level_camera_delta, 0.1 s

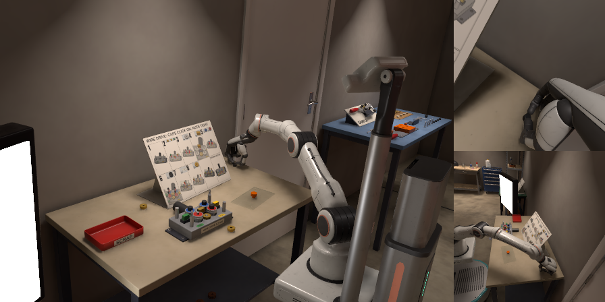R 91 785 1977, 0 100 0, -69 0 73, 2, tips 24 48 155, 26 81 157, 9 62 92, -14 58 83, -30 58 75. Base. Camera 794, 2 34 94, 100 -6 0

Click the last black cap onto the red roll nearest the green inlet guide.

R501481496501498499498t501507497i500495498m500501498r499501498l500500499
